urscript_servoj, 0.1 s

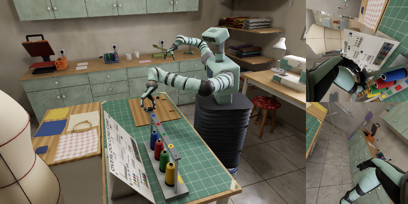R joints 138 116 -105 128 -130 103 -150, 400 -399 1142, 0 -1 -100, 91 -42 0, 81, tips 13 -10 103, 18 89 104, 3 90 105. L joints 90 77 -67 85 95 -130 84, 548 494 1115, -34 54 -77, -85 -53 0, 33, tips 13 -17 104, 20 -62 105, 5 -62 105. Torso joints 230. Base. Camera 488 1316 1607, 5 -88 -48, -100 -3 -4
servoj([2.4070, 2.0239, -1.8388, 2.2411, -2.2671, 1.7958, -2.6205]) # right
rq_move(0) # right
set_thumb([0.013, -0.010, 0.103]) # right
set_index([0.018, 0.089, 0.104]) # right
set_middle([0.003, 0.090, 0.105]) # right
servoj([1.5682, 1.3517, -1.1769, 1.4904, 1.6495, -2.2730, 1.4721]) # left
rq_move(151) # left
set_thumb([0.013, -0.017, 0.104]) # left
set_index([0.020, -0.062, 0.105]) # left
set_middle([0.005, -0.062, 0.105]) # left
set_torso([0.230])
set_base([0.000, 0.000, 0.0000])

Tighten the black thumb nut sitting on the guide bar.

servoj([2.4067, 2.0235, -1.8395, 2.2401, -2.2665, 1.7946, -2.6203]) # right
servoj([1.6202, 1.2732, -1.2390, 1.3571, 1.7520, -2.4298, 1.6525]) # left
rq_move(150) # left
